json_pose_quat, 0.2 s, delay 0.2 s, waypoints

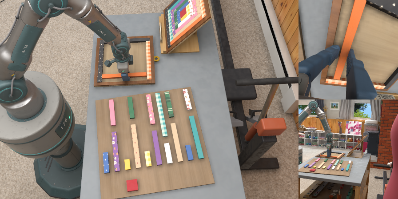R 402 283 23, -2 9 -100, -22 97 9, 25. Base. Camera 693 -458 1163, -12 47 -88, 98 18 -4
{"arm": {"position": [0.402, 0.283, 0.023], "rotation": [0.004, 0.111, -0.993, -0.046], "gripper": 0.025}, "base": [0.000, 0.000, 0.000]}

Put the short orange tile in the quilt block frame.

{"arm": {"position": [0.402, 0.283, 0.024], "rotation": [0.003, 0.111, -0.993, -0.044]}, "base": [0.000, -0.001, 0.000]}
